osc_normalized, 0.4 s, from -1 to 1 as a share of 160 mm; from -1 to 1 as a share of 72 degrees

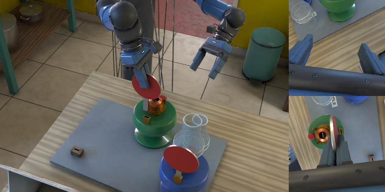R 657 -196 295, 24 24 -94, 72 -70 0, 8. L 524 64 185, 40 -63 -66, -91 -27 -30, 94. Base. Camera 1480 -463 1040, -70 22 -68, 28 96 3

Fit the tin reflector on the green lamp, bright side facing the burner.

[0.063, 0.011, -0.046, 0.000, 0.000, 0.000, 1.00, 0.000, 0.000, 0.000, 0.000, 0.000, 0.000, -1.00, 0.000, 0.000, 0.000]
